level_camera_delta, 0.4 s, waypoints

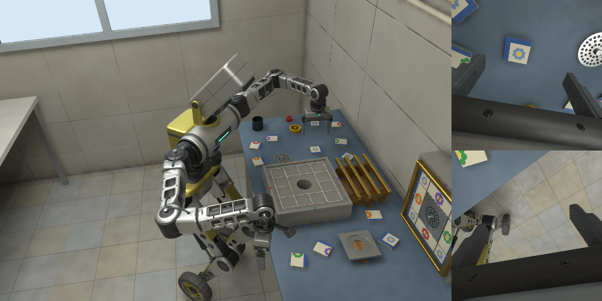R 51 1005 756, 0 100 0, -23 0 -97, 110. L 349 1023 1437, 0 100 0, -100 0 -2, 106. Base. Camera 1161, -5 61 79, 100 8 0

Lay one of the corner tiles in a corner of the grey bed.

R500500500 L517603519500499500468
